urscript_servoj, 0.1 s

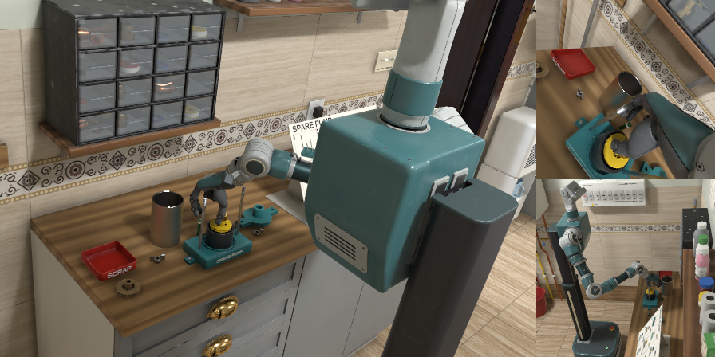R joints 31 33 -45 98 29 -64 24, 563 -87 959, 1 -1 -100, 94 35 0, 45, tips 18 14 125, 24 74 125, 7 74 126, -10 40 66, -21 39 59. Torso joints 869. Base. Camera -348 691 1721, 60 -65 -47, -66 -73 15
servoj([0.5377, 0.5745, -0.7842, 1.7175, 0.5100, -1.1124, 0.4248])
rq_move(135)
set_thumb([0.018, 0.014, 0.125])
set_index([0.024, 0.074, 0.125])
set_middle([0.007, 0.074, 0.126])
set_ring([-0.010, 0.040, 0.066])
set_little([-0.021, 0.039, 0.059])
set_torso([0.869])
set_base([0.000, 0.000, 0.0000])

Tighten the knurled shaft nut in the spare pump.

servoj([0.5547, 0.5750, -0.7792, 1.6801, 0.5311, -1.0926, 0.3969])
rq_move(162)
set_thumb([0.014, 0.025, 0.124])
set_ring([-0.010, 0.040, 0.065])
set_little([-0.021, 0.040, 0.059])
set_base([0.000, 0.000, 0.0004])
